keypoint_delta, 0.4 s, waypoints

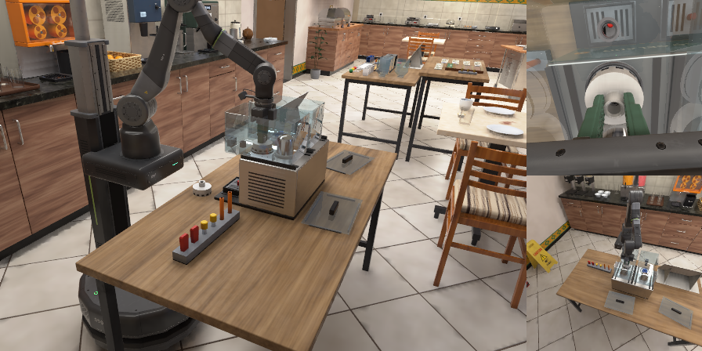R 15 470 1343, 0 100 0, 42 0 91, 22. Base. Camera 714, 2 42 91, 100 -4 0

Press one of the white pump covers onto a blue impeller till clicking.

R500504501508500520489500479 B500500500
